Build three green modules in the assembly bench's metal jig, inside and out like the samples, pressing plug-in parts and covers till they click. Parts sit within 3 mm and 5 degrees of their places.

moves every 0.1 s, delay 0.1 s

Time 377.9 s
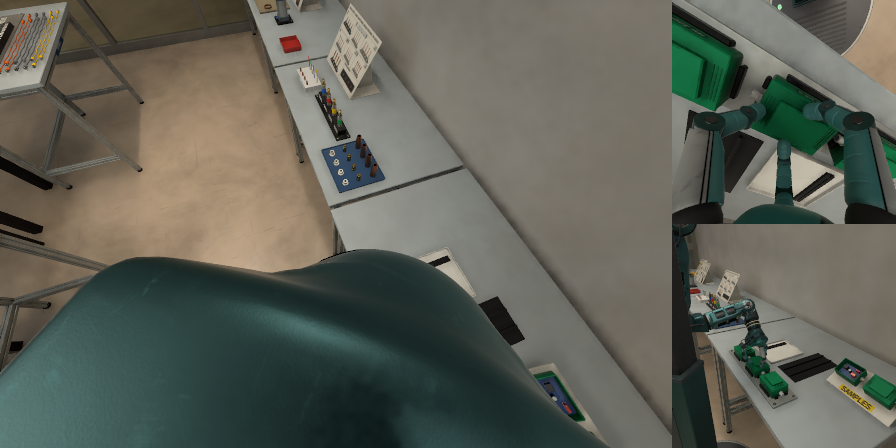C564 R566697245505600498467503594052t500466653i530517650m470517651e496643240

Ri488493500
hold
R500512500i487493500
R500513500i487493500m513493498
hold
Ri487493501
hold
R500514500m513492498
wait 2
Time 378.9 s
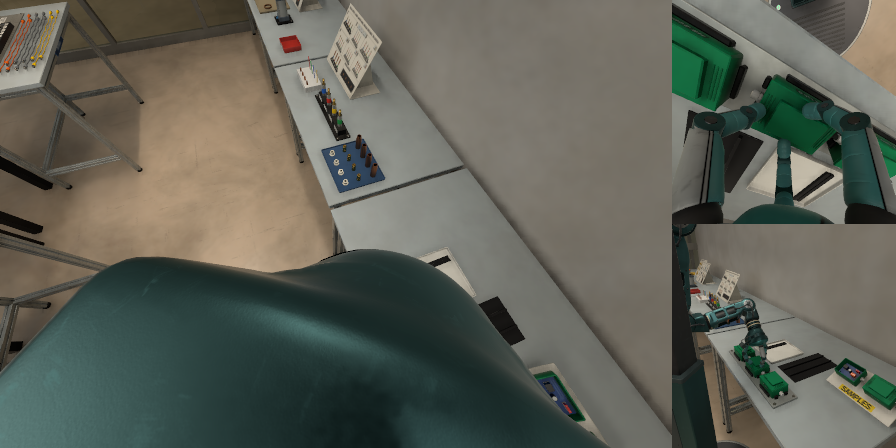C564 R566696245504600499467502594051t500466653i529517652m470517653e497643240

Rm514492497
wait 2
Rt500496500i492495501m510494497
Rt500490500i498499502m504497498
Rt500486500i505503502m498501499
Rt500483500i513508503m490506500
Rt500482500i522513503m482510500
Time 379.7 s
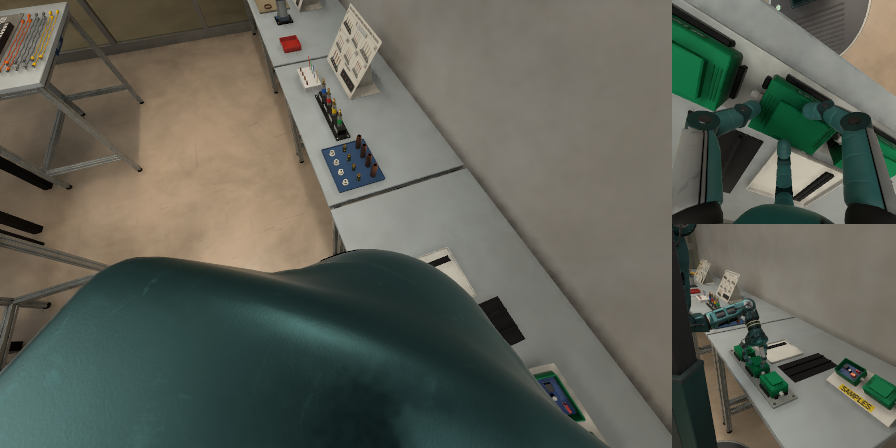C564 R566697245504600499467502594058t500458653i529517651m469518652e497643240

Rt500482500i532519503m473516501
Rt500482500i542525500m465520499
Rt500483499i551530496m469518497
Rt500485500i558533491m481511498
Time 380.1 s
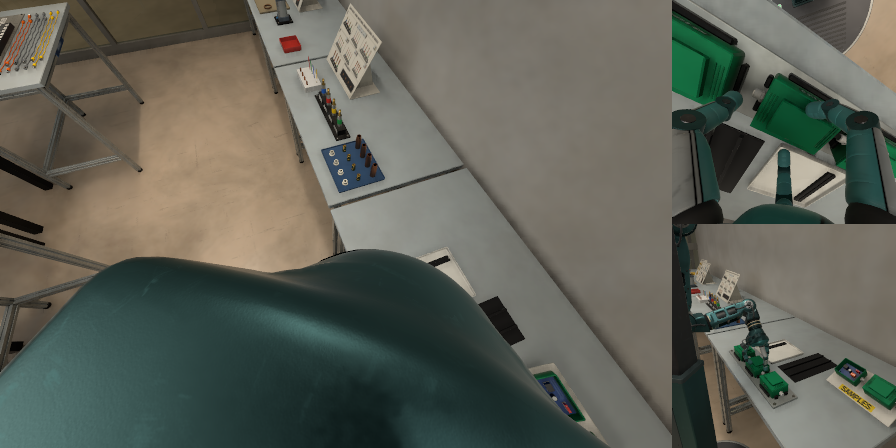C564 R567697245504600499467503594095t500435653i534519650m445532653e497643240

Rt500489500i559534487m491505500
Rt500492501i557533484m498501502
Rt500493500i552530481
Ri502501499
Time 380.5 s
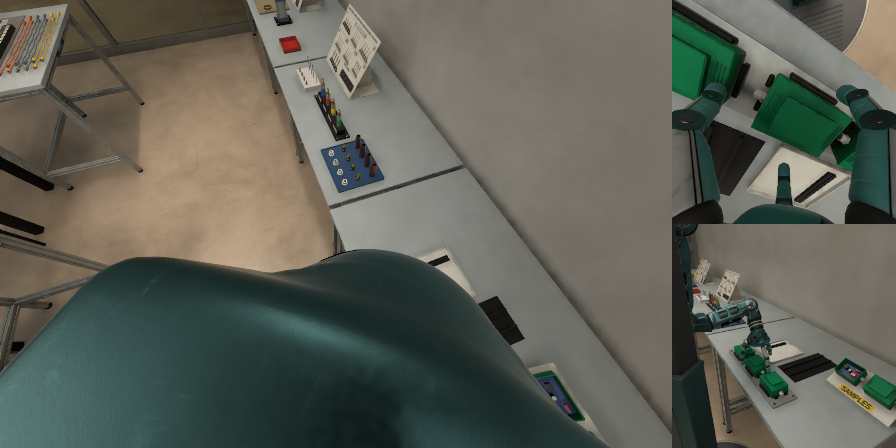C564 R566698245502600498467503594148t500418653i581547648m426543651e496643240

Rt500498499i483490511
Rt500502500i480488513
Ri487492508
R499501498t500502500
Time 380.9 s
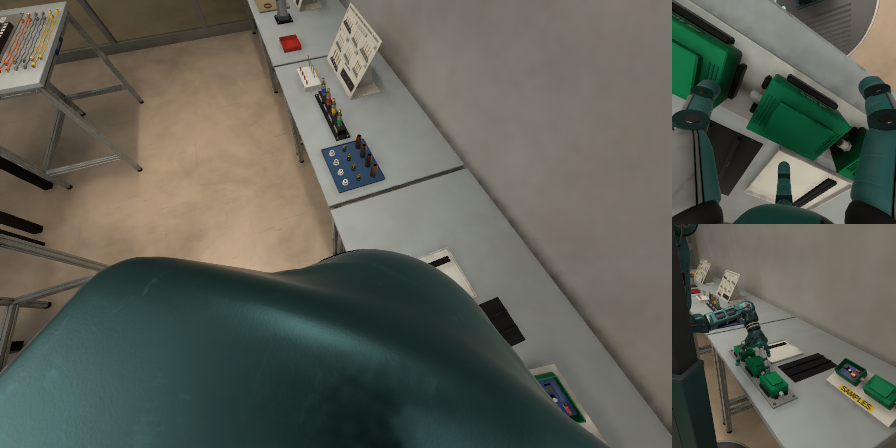C564 R566699244506600495467507594148t500414652i580546649m427542653e496643238

R498495499t500502500
R499487499t500502501
R500479499
R500476500
